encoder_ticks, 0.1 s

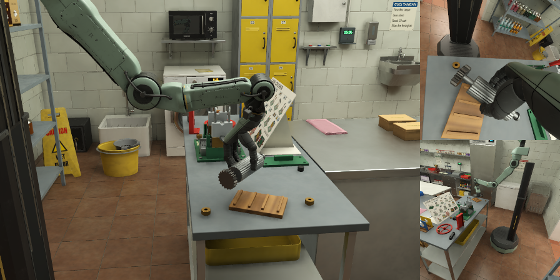R joints 4 31 66 12 -110 -139, 630 -27 975, 26 -22 -94, -70 63 -34, 49, tips 22 26 149, 26 95 150, 5 94 150, -16 93 145. Torso joints 838. Base. Camera 394 -1122 1460, 10 94 -33, 99 -11 0
2093,2406,2800,2181,795,464,49,22,26,149,26,95,150,5,94,150,-16,93,145,838,0,0,2048

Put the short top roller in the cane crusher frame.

2088,2398,2853,2220,782,592,34,21,60,138,26,76,147,6,78,146,-16,88,144,839,0,0,2048
